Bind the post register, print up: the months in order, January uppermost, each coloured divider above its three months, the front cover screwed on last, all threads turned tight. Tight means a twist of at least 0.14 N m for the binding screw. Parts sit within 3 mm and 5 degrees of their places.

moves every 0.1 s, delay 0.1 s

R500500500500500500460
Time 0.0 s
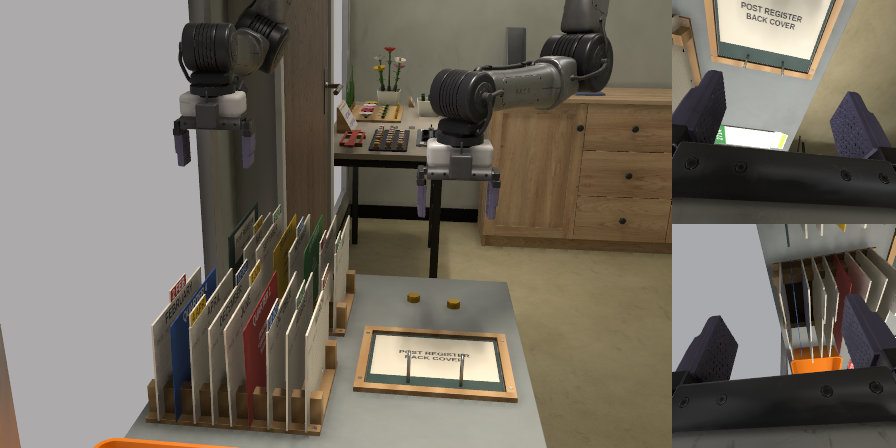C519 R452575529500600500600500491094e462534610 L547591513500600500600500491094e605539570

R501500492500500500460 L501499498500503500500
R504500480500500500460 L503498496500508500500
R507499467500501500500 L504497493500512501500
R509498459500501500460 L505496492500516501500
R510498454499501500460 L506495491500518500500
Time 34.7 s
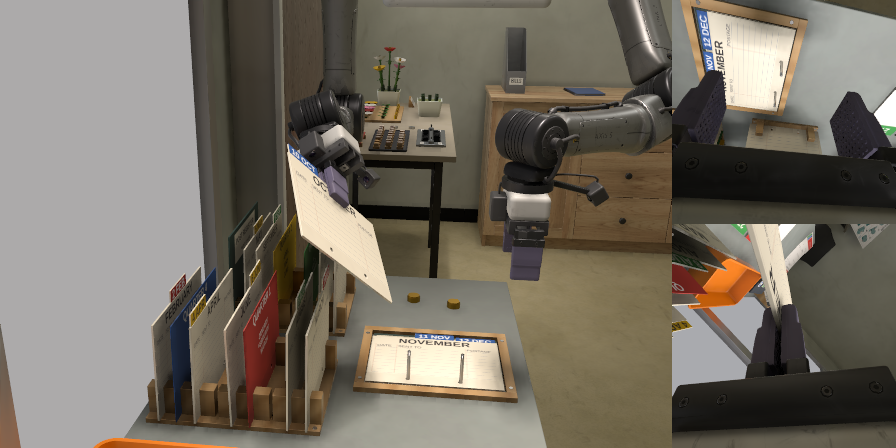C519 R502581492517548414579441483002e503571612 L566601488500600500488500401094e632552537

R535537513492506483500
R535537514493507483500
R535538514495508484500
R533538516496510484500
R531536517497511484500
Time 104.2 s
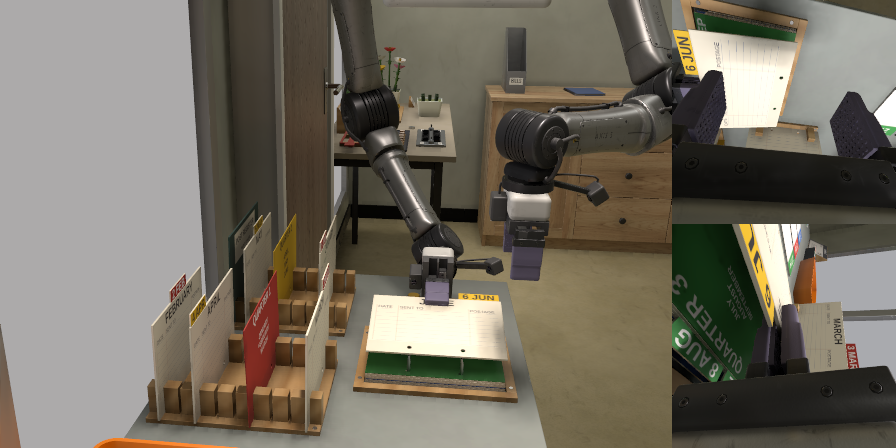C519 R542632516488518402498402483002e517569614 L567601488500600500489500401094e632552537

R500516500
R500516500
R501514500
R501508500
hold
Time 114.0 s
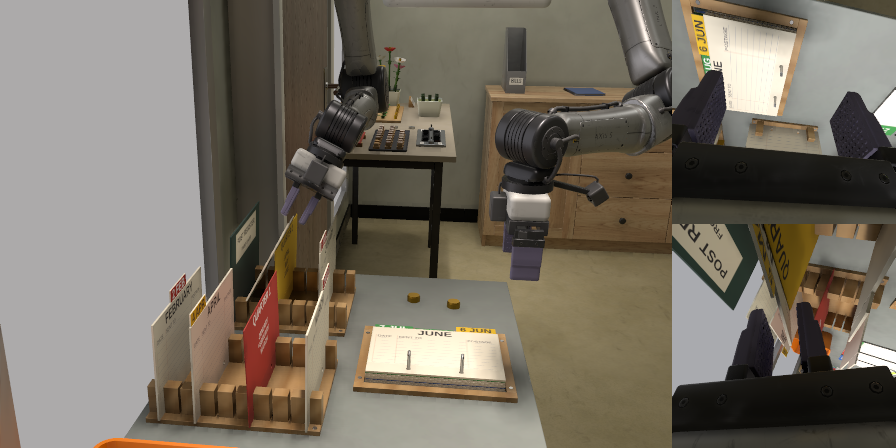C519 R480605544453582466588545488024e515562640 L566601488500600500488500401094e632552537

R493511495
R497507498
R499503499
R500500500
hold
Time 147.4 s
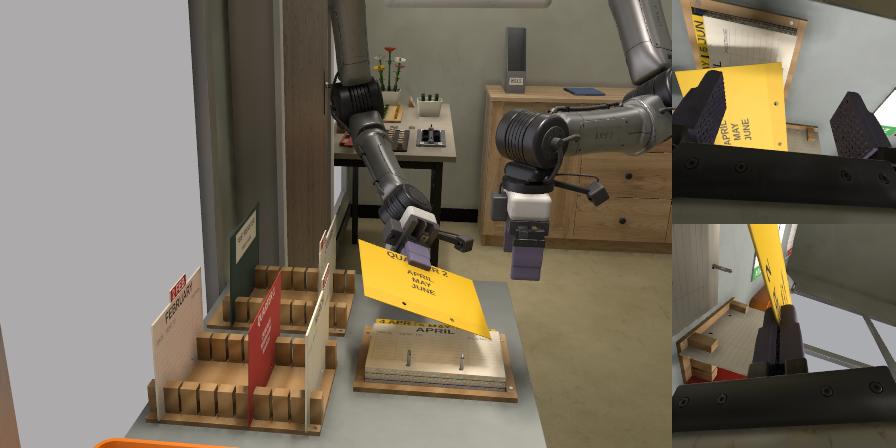C519 R534616515503522402538409481001e510567629 L567601488500600500489500401094e632552537

R513525501496509484500
R510523501496509484500
R508520501497509485500
R506516502498508487500
R504509501499505492500
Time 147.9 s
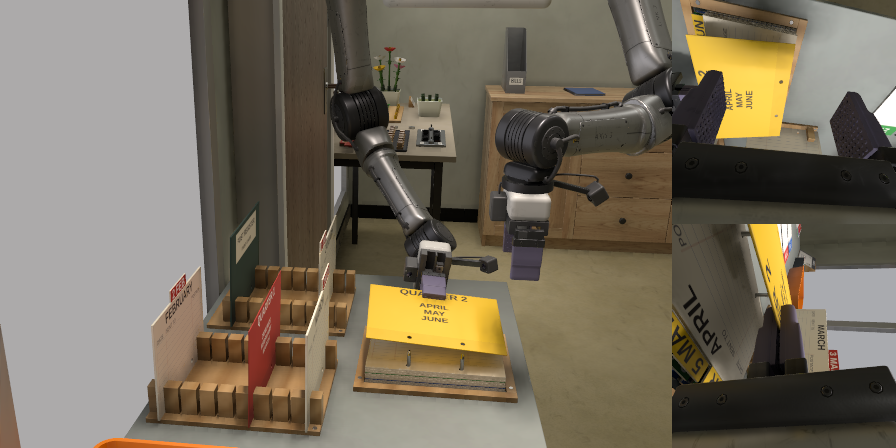C519 R540629516491515402506401484001e512570615 L566601488500600500488500401094e632553537

hold
hold
R500504500
R500508501
R500511500
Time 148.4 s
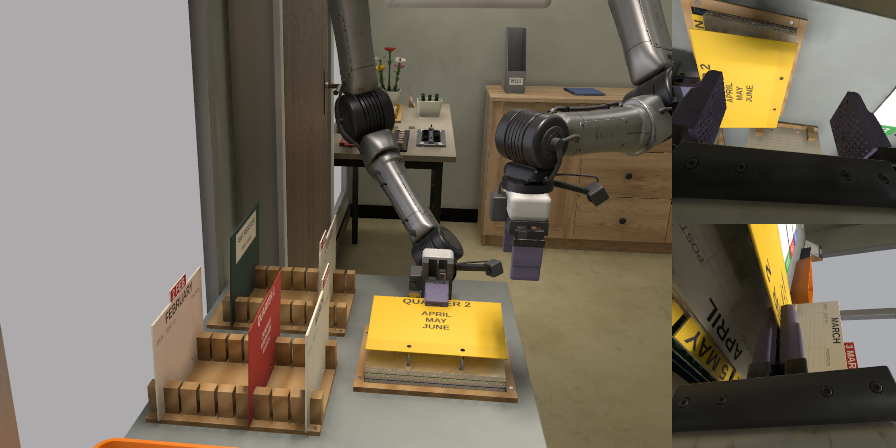C519 R541632516488515402498401485001e514570612 L566601488500600500488500401094e632552537

R500512500
R501512499
R500511500
R500506500
hold
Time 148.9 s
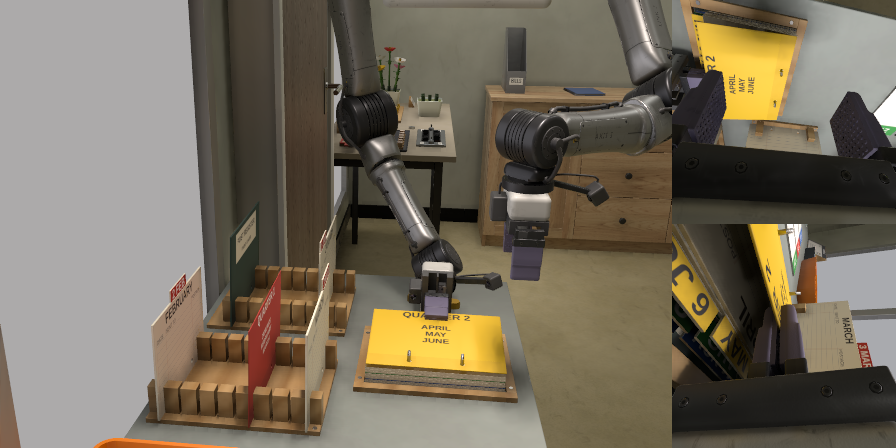C519 R542638516488515402498401485001e515570605 L567601488500600500489500401094e632552537

hold
R500500500500500500513
hold
hold
hold
R500500501500500500506
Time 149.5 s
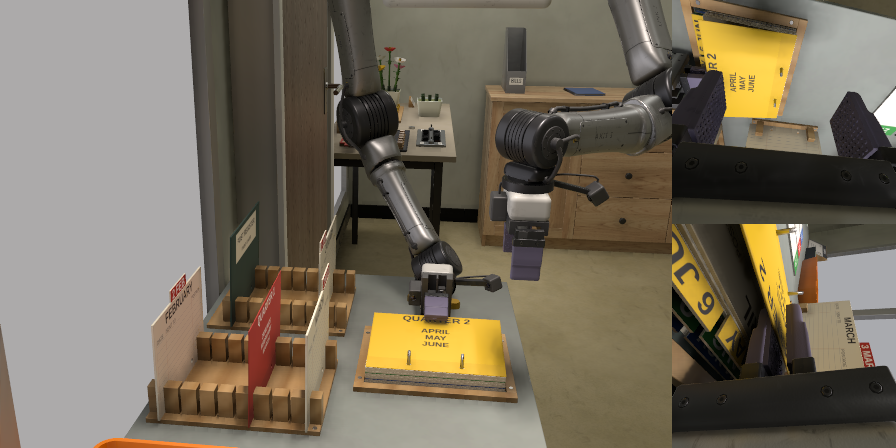C519 R542639516488515402498401485013e515570605 L567601488500600500489500401094e632552537

R501500507
R502500515
R503499524
R504498527
R504497517502496503500
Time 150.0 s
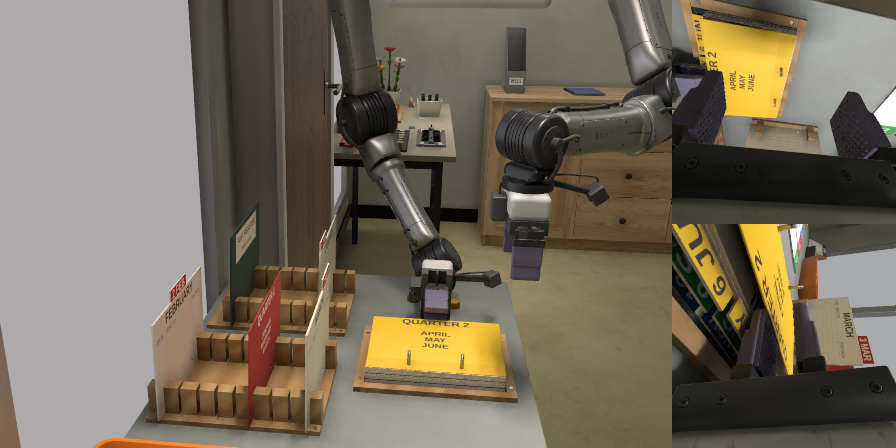C519 R542638522488515402498401485019e515570610 L567601488500600500488500401094e632552537

R503495501504492506494
R501493485505489509500
R500493476506488511500
R499493469507487511500
R497493465507486511500
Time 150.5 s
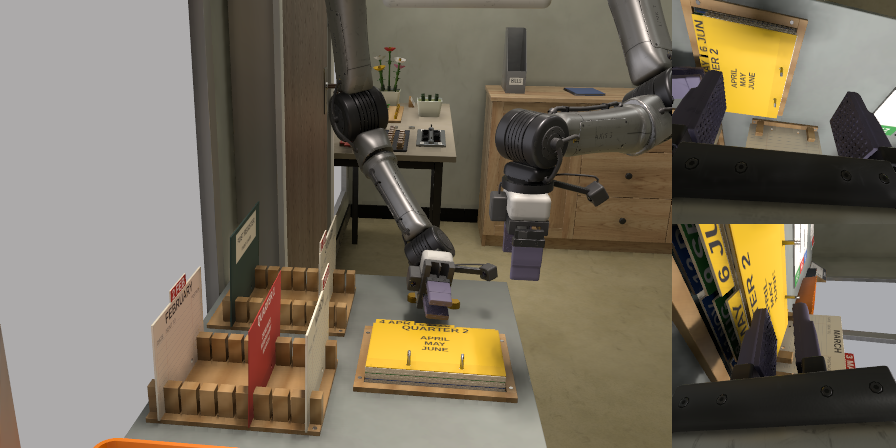C519 R544636521500522402514403478014e510570616 L566601488500600500489500401094e632552537

R494494463507486512500
R492496464507487512500
R491497466507487512500
R488497469507487512500
R486496472508487512500
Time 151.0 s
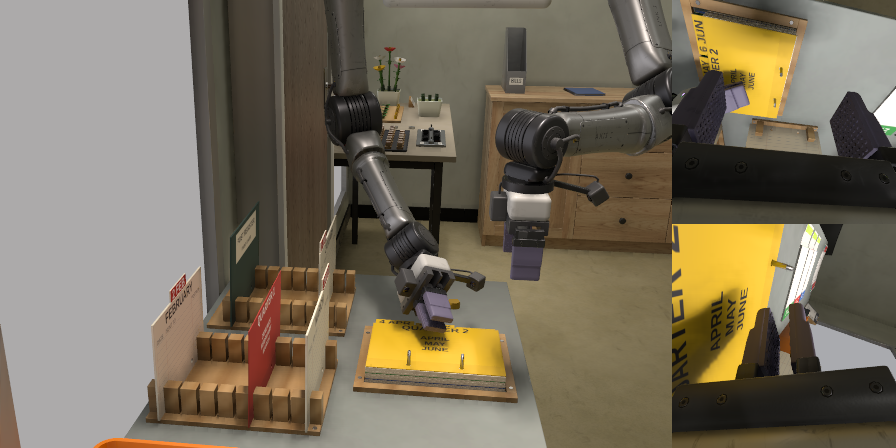C519 R540633502518536409541413473013e508571608 L567601488500600500489500401094e632553537

R484495476508488513500
R484494481508488513500
R483492484509488513500
R481489486510489513500
R481487487510490512500
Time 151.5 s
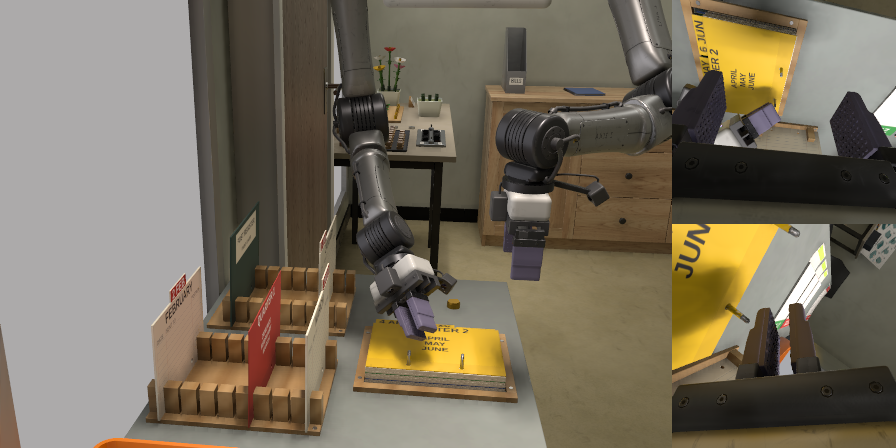C519 R532630489527555421567430474013e513571600 L567601488500600500489500401094e632552537

R481486489511491512500e504499485
R479485491512492513500e502499484
R480483492513493512500e496499482
R478482493514494512500
R477482494515493511500
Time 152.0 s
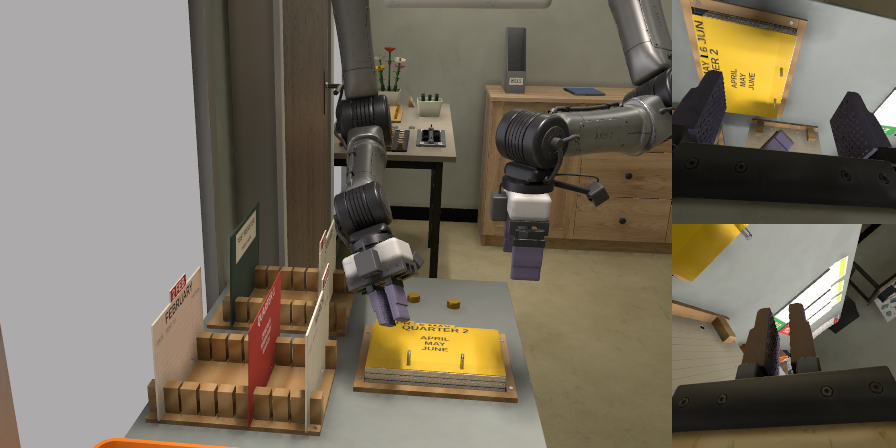C519 R521622484524576439585453475013e513570592 L567601488500600500489500401094e632553537

R477482495515493510500
R477481496515493510500
R476482498515493509500
R476482499516492508500
R476483500517492508500
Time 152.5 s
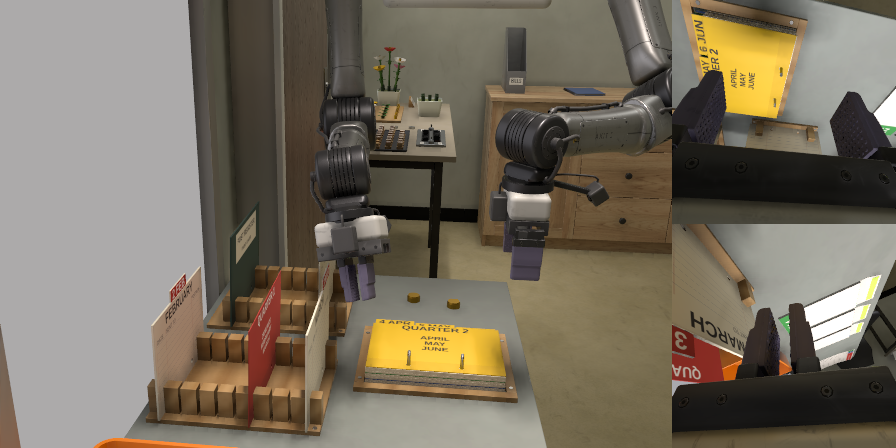C519 R508612481513593465595478477013e505569579 L567601488500600500489500401094e632553537

R477484501516493508500
R479486502515494507500
R482489503514494506500
R486494503511495505500
R492512502506498503500
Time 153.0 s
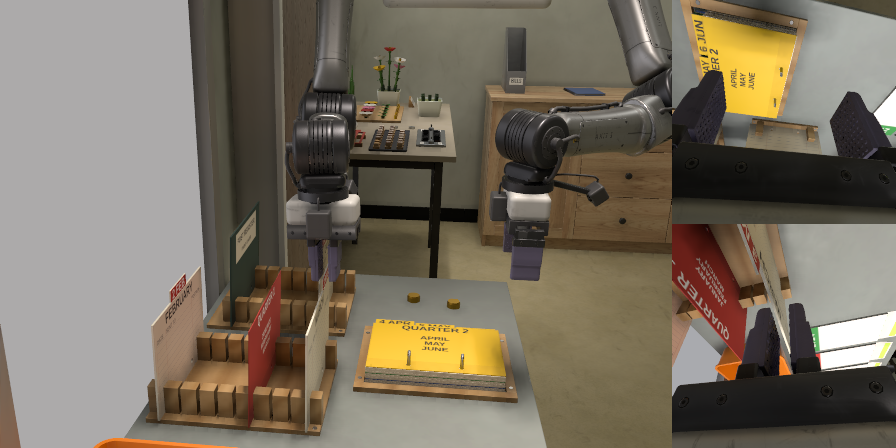C519 R496603482502600494599497486013e496564566 L566601488500600500489500401094e632553537

R498530501
R501534501
R501529500
R500520499
R500513500
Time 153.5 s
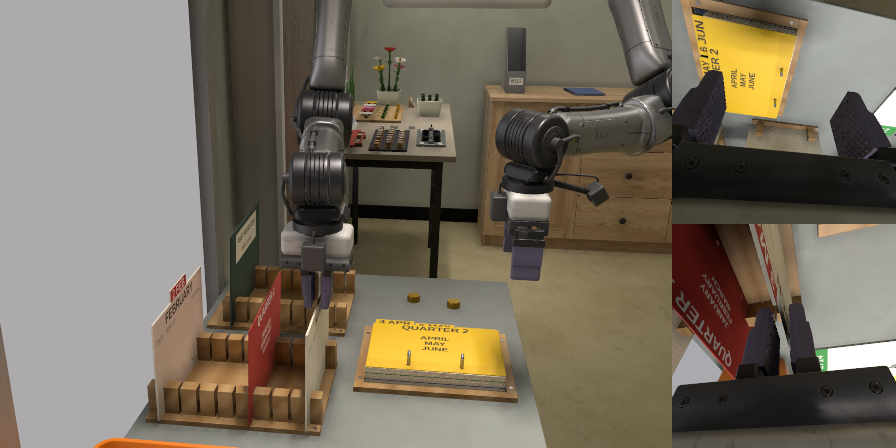C519 R494616482500600500599500488013e495563564 L567601488500600500489500401094e632553537

R500506500
hold
hold
R500500500500500500487
hold
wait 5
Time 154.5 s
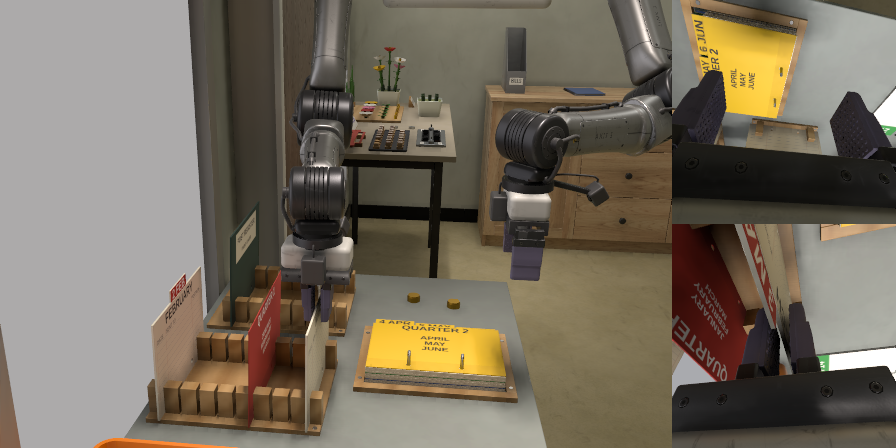C519 R494619482500600500599500488013e495563564 L567601488500600500489500401094e632553537

hold
hold
hold
R501498500
R501489499498500500500
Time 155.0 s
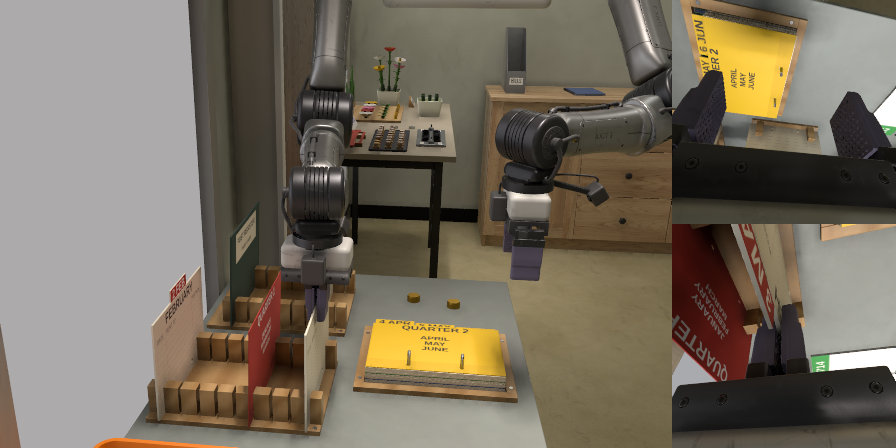C519 R494619482500600500599500488002e495563564 L567601488500600500489500401094e632553537

R500478499496500500500
R500465498492500500500
R501457497489501501500
R503457498487504500500
R507461499485508499500
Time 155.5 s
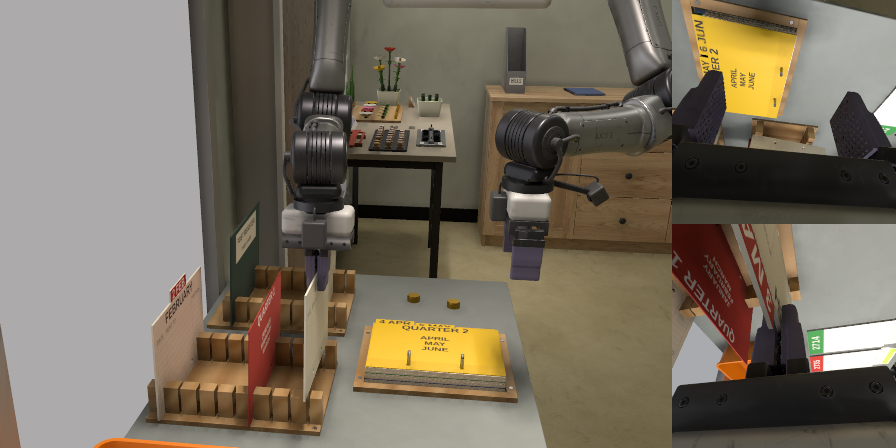C519 R494605482498599488599500487002e495565568 L566601488500600500488500401094e632553537

R511467501484510498500
R514473501485511496500
R515478501485510494500
R516482502484509493500
R518488504484507492500
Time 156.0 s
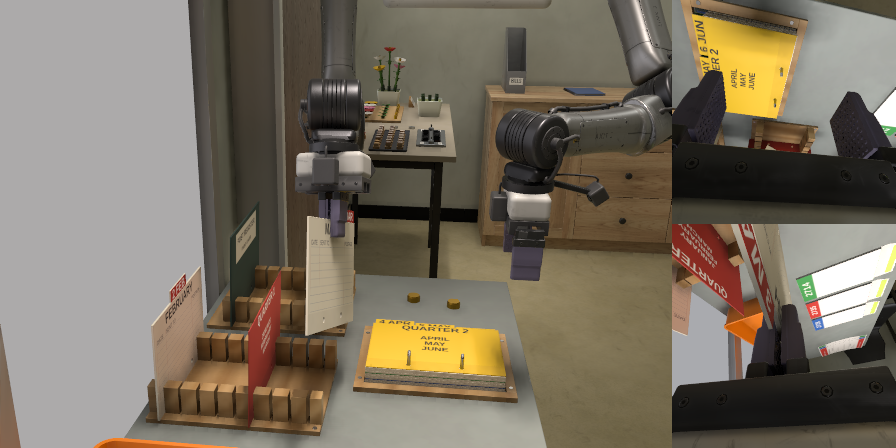C519 R500588482500592461595488472002e502568578 L567601488500600500489500401094e632553537

R520492504485505490500
R521496504485503488500
R521501505485501488500
R522506508487499487500
R524510509488498485500
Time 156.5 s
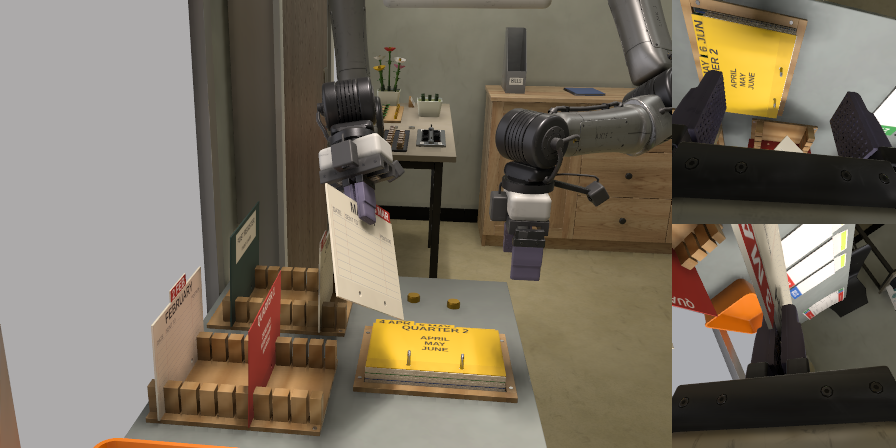C519 R511584484512576436588462471002e511571592 L567601488500600500489500401094e632553537

R525514510488498484500
R527518512489498484500
R528523514490499484500
R528525515491501483500
R528527516492504483500
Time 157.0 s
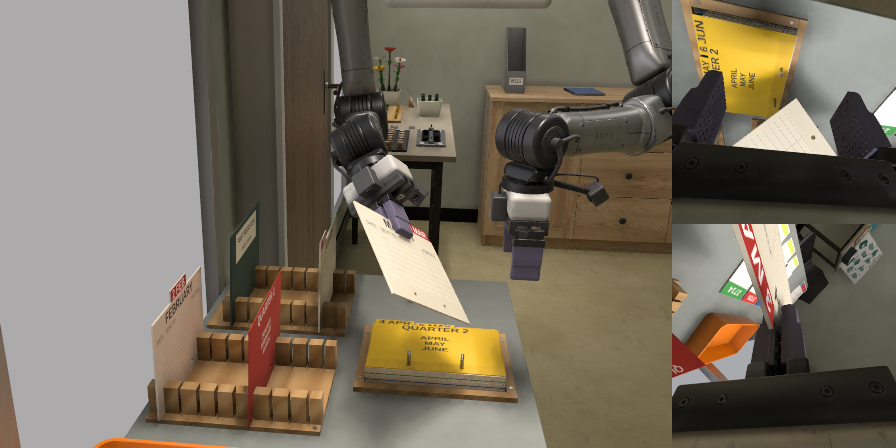C519 R525593490533554423572433484002e513571607 L567601488500600500489500401094e632553537

R528529516493506484500
R526530516495509485500
R522529517497511486500
R518527518498513487500
R514526518499515489500
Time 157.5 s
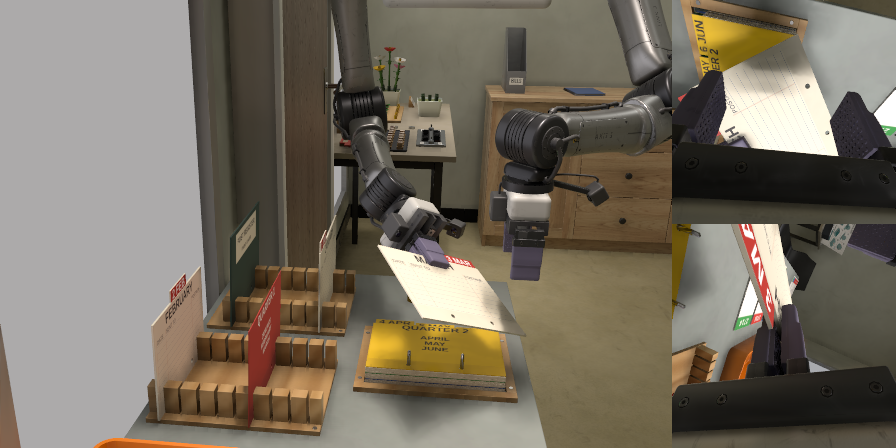C519 R540608499535534413547413485002e512570617 L567601488500600500489500401094e632553537

R509523517500516490500
R506521517500517491500
R502520517499517492500
R500520516497517491500
R497519514494516491500
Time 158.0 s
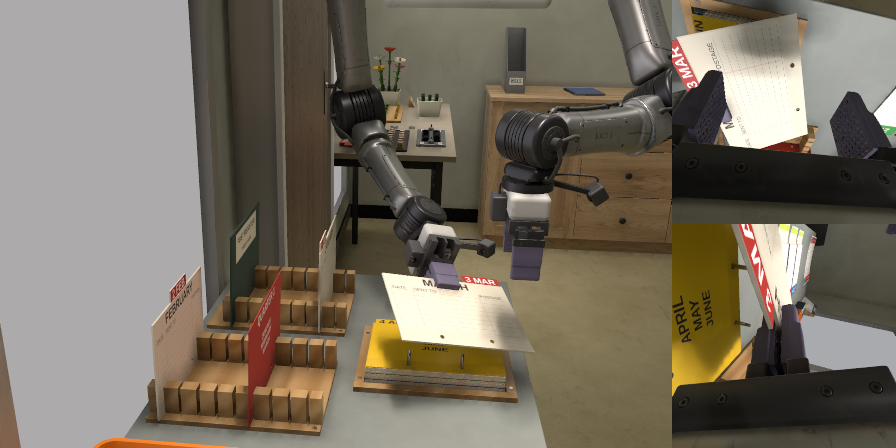C519 R544621509513529405524406475002e510570619 L567601488500600500488500401094e632553537

R495517513492515491500
R495516512492514490500
R496514509493512491500
R497508505495507494500
hold
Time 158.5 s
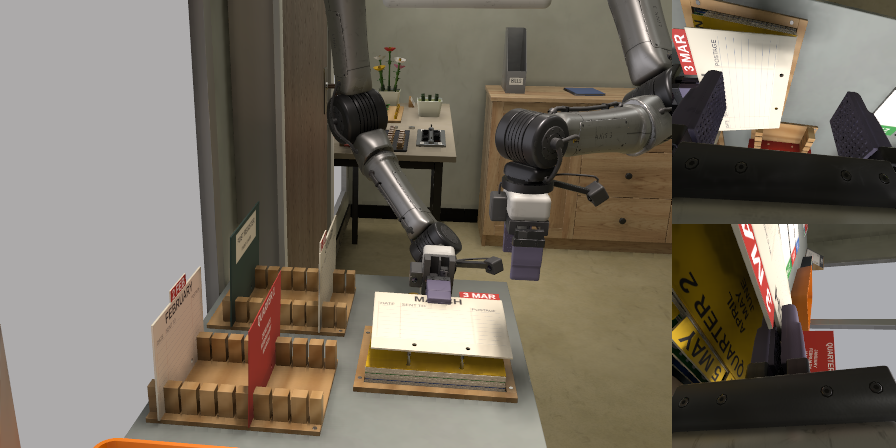C519 R542631516490516402501401484002e511571612 L567601488500600500488500401094e632553537

hold
hold
R500503499
R500507499500501500500
R500510499
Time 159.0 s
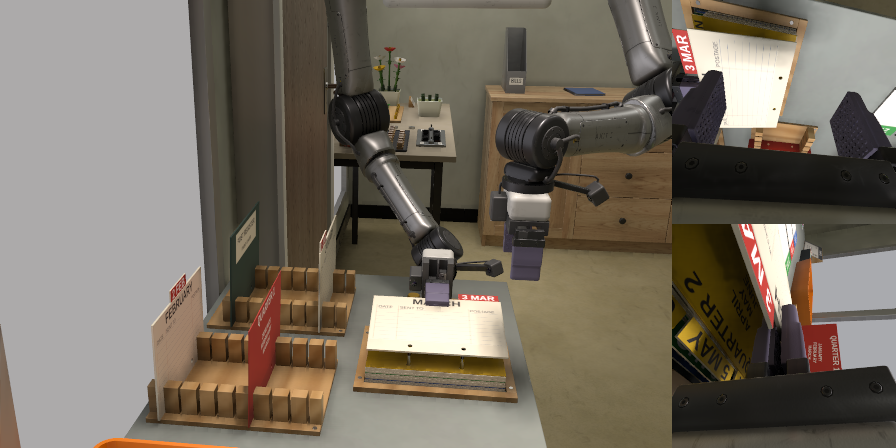C519 R542632516488515402498401485002e511571610 L567601488500600500489500401094e632553537

R501511500
R500510500
R500509500
hold
hold
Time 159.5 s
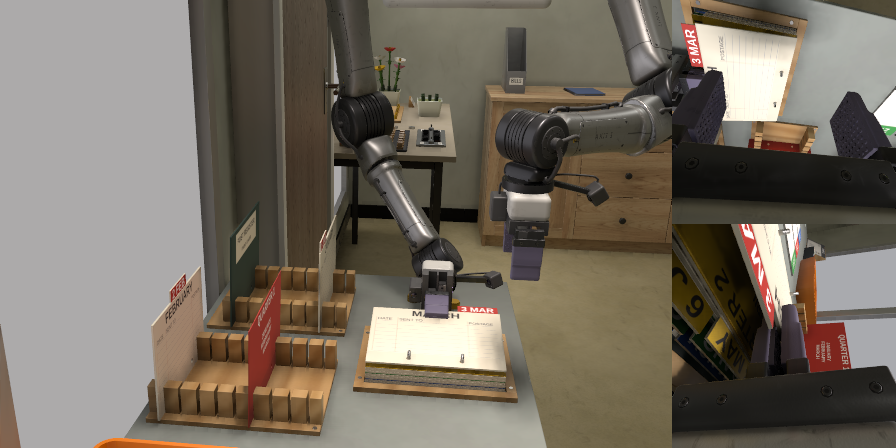C519 R542638516487515402498401485002e513571605 L566601488500600500489500401094e632553537

hold
R499500500500500500511
hold
R500500500
hold
hold
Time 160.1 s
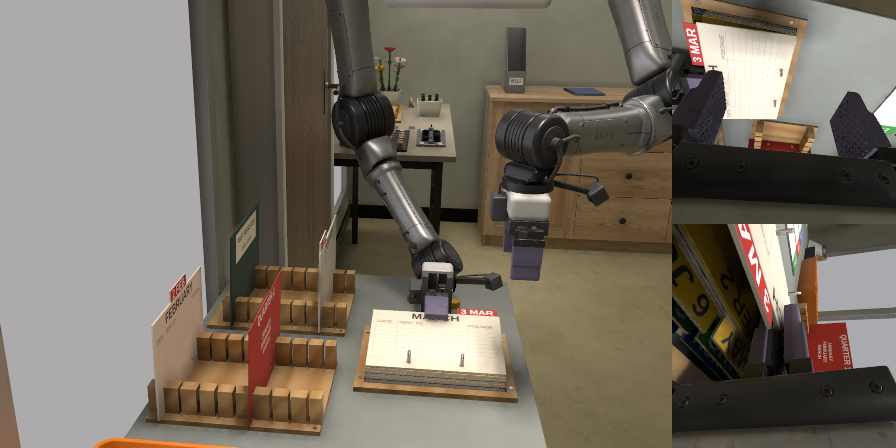C519 R542638516488515402498401485010e513571604 L566601488500600500489500401094e632553537

hold
R500500501500500500506
R501500507
R502500515
R503500524
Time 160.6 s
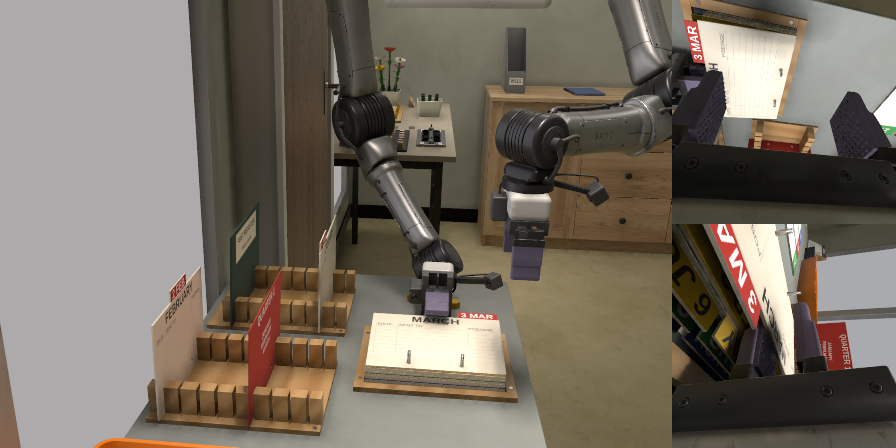C519 R542638517488515402498401485019e513571605 L567601488500600500489500401094e632553537

R504498528500499501500
R502497522502496503500
R499496511504493505494
R496494498505491508500
R495493490506489510500
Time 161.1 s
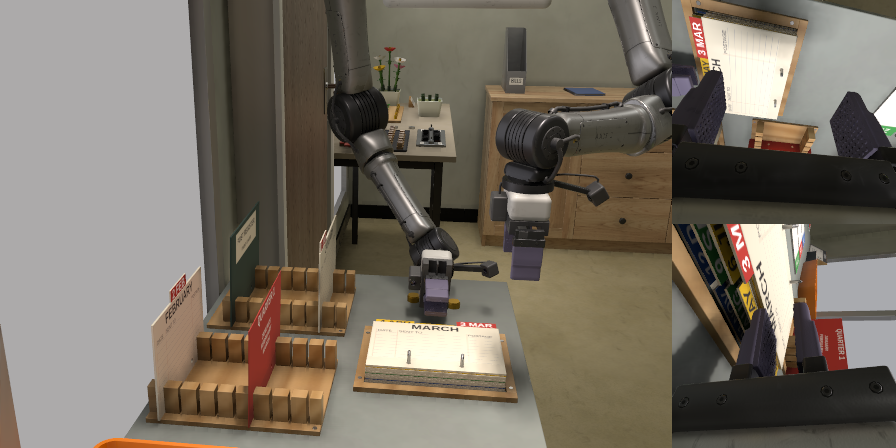C519 R543637528492518402503402482019e509570617 L567601488500600501489501401094e632553537

R494493483506487511500
R491493477506487512500e483501498
R489493471506488514500
R488492467505488515500
R487492464504489515500
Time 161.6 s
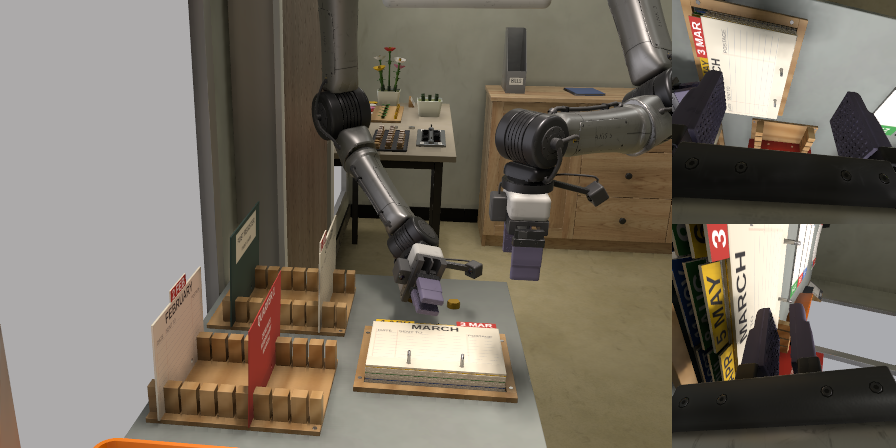C519 R539633518509529405530408475013e502570618 L566601488500600500489500401094e632553537

R484492461504490515500
R483491459503490516500
R482491460503490517500
R479490461503491517500
R477489462504491516500
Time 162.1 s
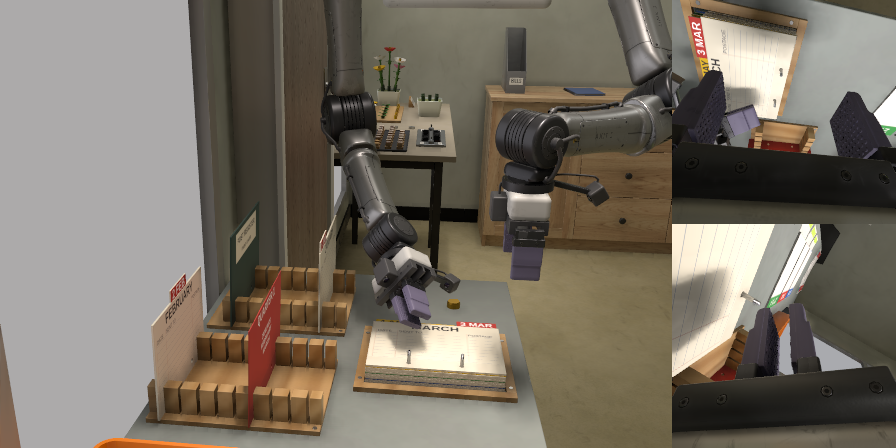C519 R530628497517539410560423478013e507571609 L566601488500600500489500401094e632553537

R473488464505491516500
R471486468507491515500
R468483473509492514500
R465481476511493513500
R461479481513493512500
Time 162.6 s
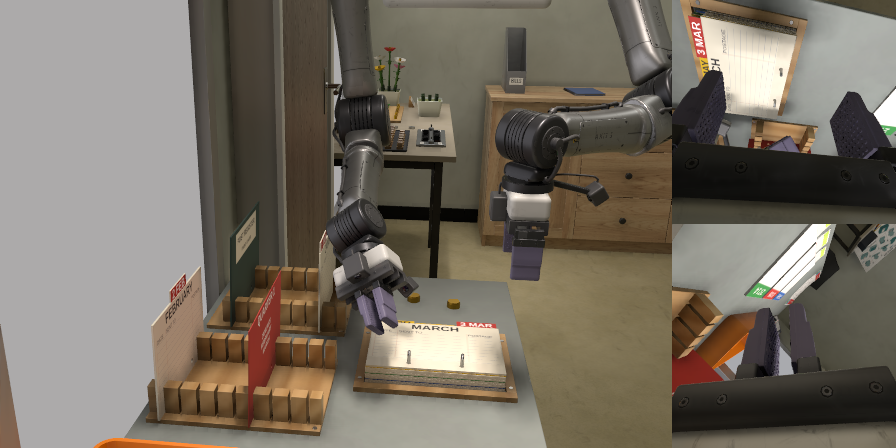C519 R515621478519554418583446484013e513570593 L567601488500600500489500401094e632553537

R459478486515494511500
R457477492516495510500
R456476497517496509500
R453477502517496508500
R452480506518496507500
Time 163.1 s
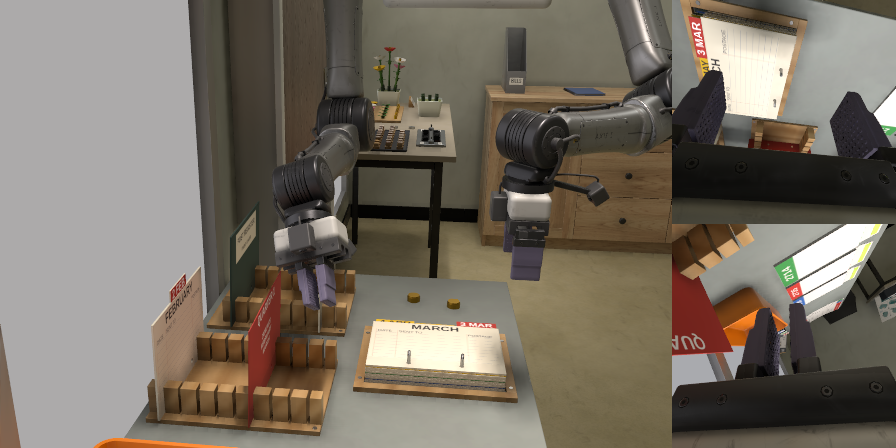C519 R493609472514578438593469482013e503569580 L567601488500600500489500401094e632553537

R450485511518496507500
R448489515518496506500
R448495518518496505500
R449498520518496505500
R453500521518496505500
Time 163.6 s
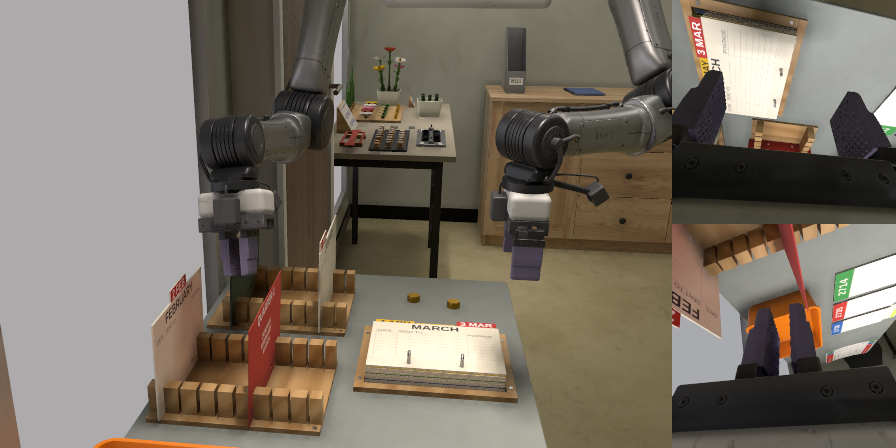C519 R465601478506595468598487482013e483565571 L566601488500600500489500401094e632553537

R458502520518496504500
R465503518516496503500
R473505515513496503500
R486518509507498502500
R496532503
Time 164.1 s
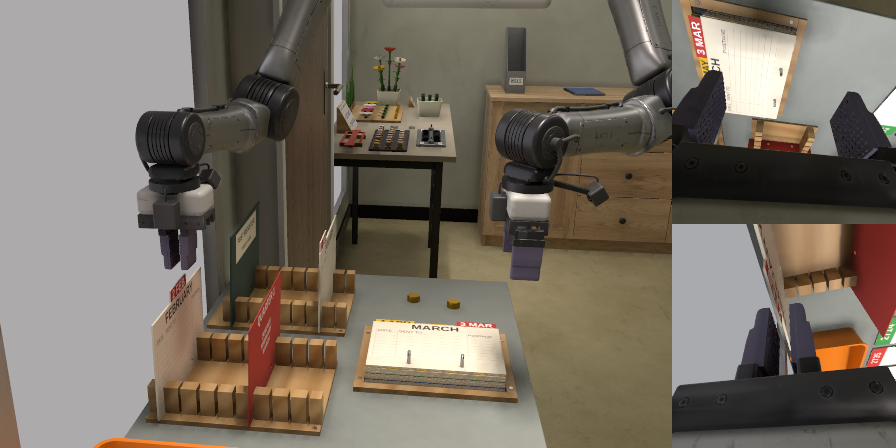C519 R443602488501600498599499488013e467558567 L566601488500600500489500401094e632553537

R501535500
R501529499500500500500
R500520499
R501513500
hold
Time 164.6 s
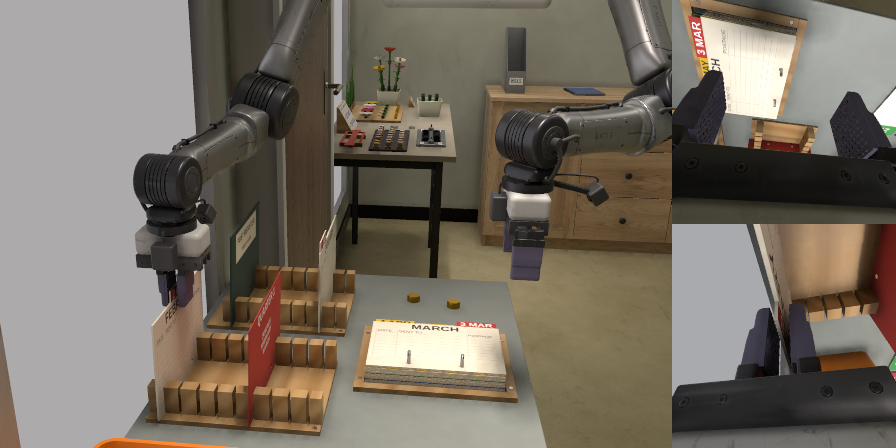C519 R442618488500600500599500488013e468558565 L566601488500600500489500401094e632553537

R500502500
hold
hold
R500499500500500500487
hold
